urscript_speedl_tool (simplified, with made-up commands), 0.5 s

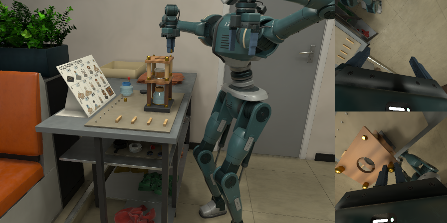R 20 205 1576, 0 100 0, 63 0 78, 19. L 260 122 988, 0 100 0, 35 0 -94, 110. Base. Camera 534, 1 34 94, 100 -2 0

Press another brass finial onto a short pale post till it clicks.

right: speedl(in_tool([-0.004, -0.001, 0.010, -0.01, 0.01, 0.01]), a=5)
right: rq_move(255)
left: speedl(in_tool([0.000, 0.000, 0.000, 0.00, 0.00, 0.00]), a=5)
left: rq_move(0)
set_base([0.000, 0.000, 0.000])
